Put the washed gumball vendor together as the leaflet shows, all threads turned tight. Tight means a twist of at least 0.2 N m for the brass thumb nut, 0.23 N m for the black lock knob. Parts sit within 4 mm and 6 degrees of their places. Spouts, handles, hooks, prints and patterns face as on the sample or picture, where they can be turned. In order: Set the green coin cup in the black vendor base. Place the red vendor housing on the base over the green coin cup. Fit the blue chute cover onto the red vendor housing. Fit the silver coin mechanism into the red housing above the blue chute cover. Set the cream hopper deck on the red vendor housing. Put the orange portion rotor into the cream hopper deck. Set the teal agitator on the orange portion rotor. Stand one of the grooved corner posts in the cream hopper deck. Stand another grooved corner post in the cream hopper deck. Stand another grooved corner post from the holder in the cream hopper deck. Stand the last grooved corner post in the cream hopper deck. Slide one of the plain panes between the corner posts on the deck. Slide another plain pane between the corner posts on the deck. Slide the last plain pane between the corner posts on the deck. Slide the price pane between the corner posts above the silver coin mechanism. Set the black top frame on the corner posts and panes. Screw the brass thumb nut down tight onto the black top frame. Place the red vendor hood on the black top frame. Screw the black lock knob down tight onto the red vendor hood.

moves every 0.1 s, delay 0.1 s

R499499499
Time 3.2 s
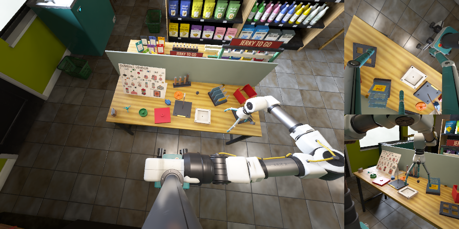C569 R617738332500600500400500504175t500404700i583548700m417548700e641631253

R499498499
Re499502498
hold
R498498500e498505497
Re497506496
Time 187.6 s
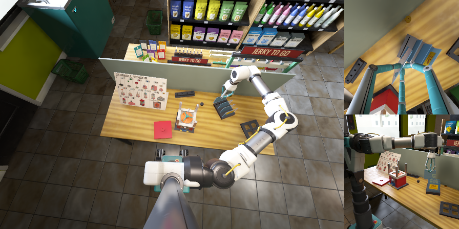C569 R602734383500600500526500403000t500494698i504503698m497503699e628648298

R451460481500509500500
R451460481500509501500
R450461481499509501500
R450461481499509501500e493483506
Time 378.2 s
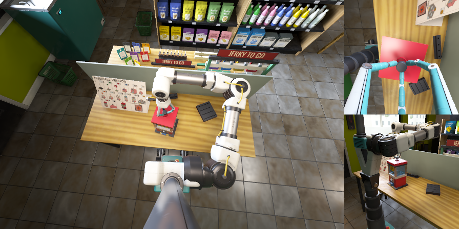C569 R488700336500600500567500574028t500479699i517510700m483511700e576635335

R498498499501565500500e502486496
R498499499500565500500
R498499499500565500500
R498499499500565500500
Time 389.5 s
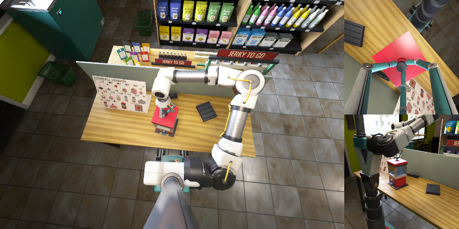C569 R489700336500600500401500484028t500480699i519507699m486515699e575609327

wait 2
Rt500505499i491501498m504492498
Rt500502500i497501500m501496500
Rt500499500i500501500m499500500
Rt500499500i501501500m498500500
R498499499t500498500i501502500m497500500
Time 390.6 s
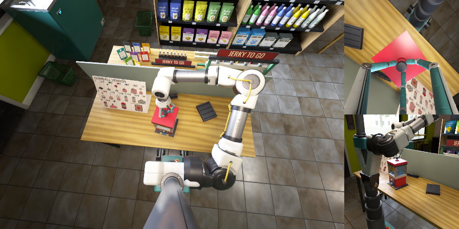C569 R488700336500600500401500490035t500476700i522508700m483517699e575609327

Ri499503500m497497500
Rm497498500
Rm498498500
R499500499500496500500i500501500m499499500
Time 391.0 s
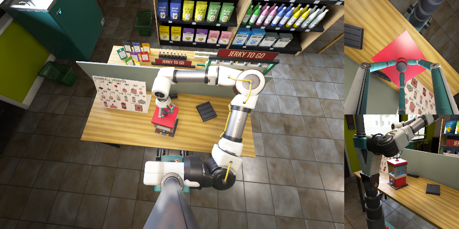C569 R488700336500600500401500490039t500474700i523512700m478514699e575609327

R499500499500477500500
R499500499500456500500e504512505
R499499499500442500500
R499499499500437500500
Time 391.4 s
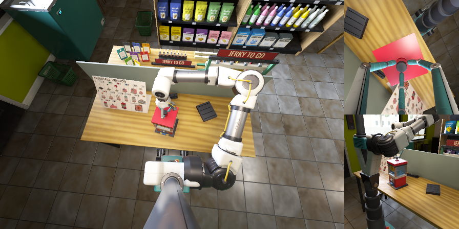C569 R488701336500600500406500466039t500474700i523513700m478513699e575611328

R498499498500435500500
R499499499501435500500
R499499499501435500500
R499499499500435500500
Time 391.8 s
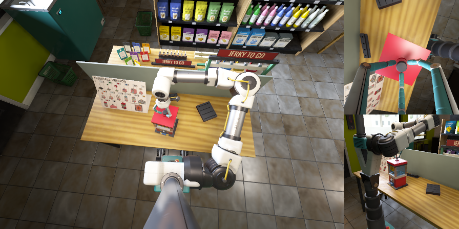C569 R488700336500600500459500409039t500474700i523513700m478513699e576618330

R499499498500435499500e502515505
R499500499500435499500
R498500499500435500500
R499499499500435500500
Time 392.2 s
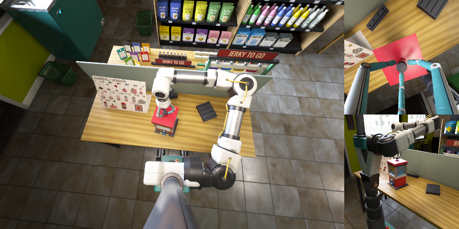C569 R488700336500600500547500412039t500474700i523513700m478513699e577623332

R499499499500435500500e503512503
R499499499500434500500
R498499498500434500500
R499499499500438500500
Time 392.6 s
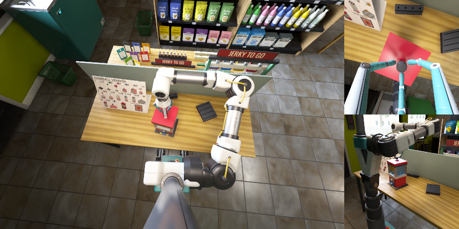C569 R488700336500600500597500474039t500474700i523513700m478513699e577628334

R499499499500458500500
R499500499500479500500
R499499499
hold
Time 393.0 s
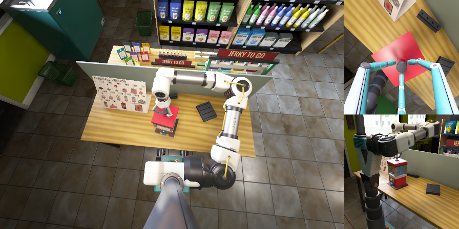C569 R488700336500600500598500521039t500474700i523513700m478513699e577632335

hold
Rt500503500i497498500m502499500
Rt500505500i495497500m504497500
Rt500505500
Rt500505500i495497500m504498500
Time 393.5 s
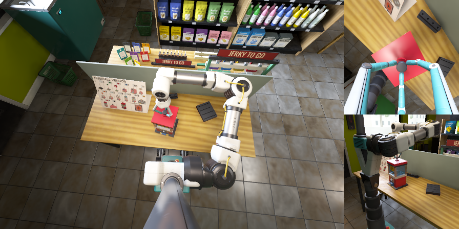C569 R488700336500600500598500521032t500478700i519511700m480511699e577632335

Rt500501500i499500500m504498500
Rt500505499i494497498m505497499
Rt500512496i485492494m514492495
Rt500517494i478488491m520488492
R499499499500501500500t500513496i483490494m516490494
R499499499500509500500
R499499499500517500500t500512496
R499499499501522500500i483491494
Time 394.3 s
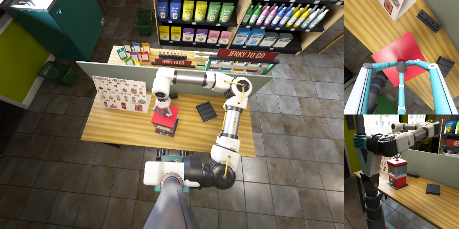C569 R488700336500600500598500518027t500481699i518509699m483511699e577632335

R499499499501524500500t500514495i479491493m517487493
R499499499500525500500t500516494i475492491m517484492
R499499500500525500500t500518494i472492490m517482491e501494498
R499499501500525500500i471494490m515480492
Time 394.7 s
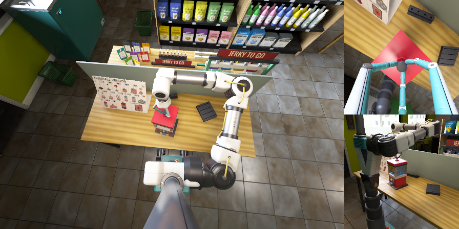C569 R488700336500600500600500494027t500481699i520507699m486513699e577630334

R499499500500525500500i470495490m515479492
R499499500500526500500i470496490m514478491
R499499500500525500500
R499499500500518500500i469499490m513476491
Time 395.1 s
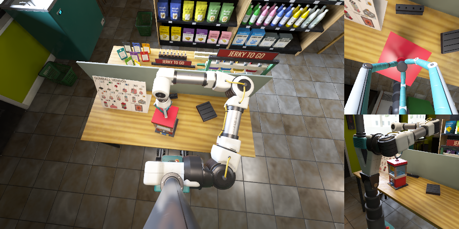C569 R488701336500600500592500461026t500481699i520505699m487514699e577629334

Ri468500490m512475492
Ri467501490m511473492
hold
Rt501517494i466503489m511472491
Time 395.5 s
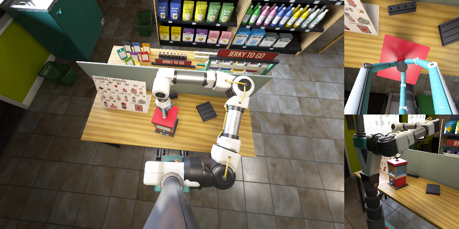C569 R488701336500600500586500448026t500481699i520505699m487514698e577628334

R500499500500502500500
R500499500500508500500
R499499499500515500500
R499499499500520499500
